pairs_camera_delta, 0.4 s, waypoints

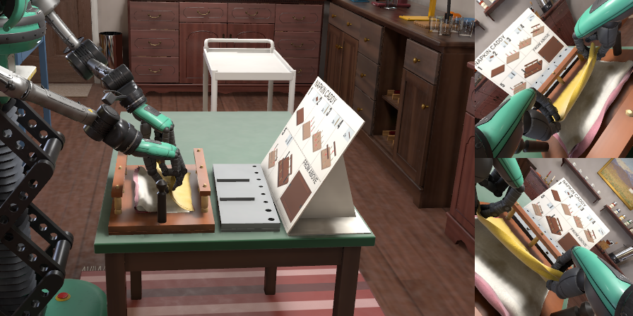R -153 64 1465, 24 91 33, 90 -34 28, 0, tips 14 35 125, 20 48 121, 5 49 120, -10 38 59, -21 37 55. L -204 -2 1634, -1 95 33, -97 -8 21, 0, tips 12 -35 125, 21 -48 121, 4 -49 120, -10 -38 58, -21 -37 55. Base. Camera 1406, 3 -94 -34

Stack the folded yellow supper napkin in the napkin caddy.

R: position x=-2 y=+1 z=+0 rotation rx=-0.1 ry=-0.1 rz=+0.0 thumb thumb_x=+1 thumb_y=+3 thumb_z=-1 index index_x=+0 index_y=-2 index_z=-1 middle middle_x=+0 middle_y=+0 middle_z=+0 ring ring_x=+0 ring_y=+0 ring_z=+0 little little_x=+1 little_y=+0 little_z=+0 | L: position x=-2 y=+2 z=+1 rotation rx=+0.0 ry=+0.0 rz=+0.0 thumb thumb_x=+0 thumb_y=-3 thumb_z=-1 index index_x=+0 index_y=+3 index_z=-1 middle middle_x=+0 middle_y=+1 middle_z=+0 ring ring_x=+0 ring_y=+0 ring_z=+1 little little_x=+1 little_y=+0 little_z=+0 | base forward=+0 left=+0 turn_left=+0.0
